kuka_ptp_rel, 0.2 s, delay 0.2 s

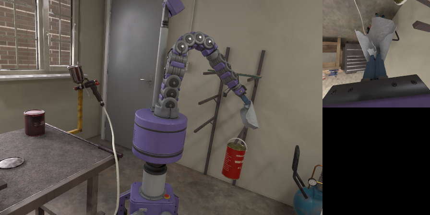R joints -4 3 -8 33 -42 -2 63, 573 22 1103, 71 -6 -70, 11 99 3, 4. Torso joints 71. Base. Camera -172 -1298 1351, 12 96 -24, 99 -10 11

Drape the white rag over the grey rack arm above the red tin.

PTP_REL {A1 2.25, A2 1.14, A3 0.13, A4 -0.67, A5 -6.47, A6 -2.22, A7 -0.55}
GRIP(0.0)
